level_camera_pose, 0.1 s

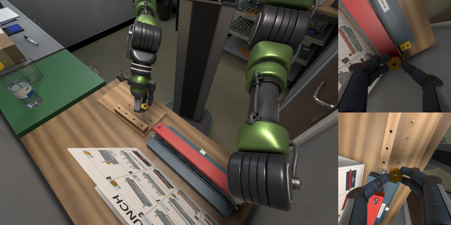R -81 476 365, 0 100 0, 30 0 95, 21, tips 0 -19 145, 12 19 147, -12 19 147. L 208 475 75, 0 100 0, 98 0 20, 20, tips 0 20 145, 12 -18 147, -12 -17 146. Base. Camera 604, 1 82 58, 100 -2 0
R480619341500600500530500595021t500500500i500500500m500500500 L552619269500600500598500520020t500500500i500500500m500500500 B500500500

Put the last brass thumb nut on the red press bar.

R489614328500600500514500599006t500508497i500494498m500494498 L552619269501600500598500520006t500492498i500508497m500505498
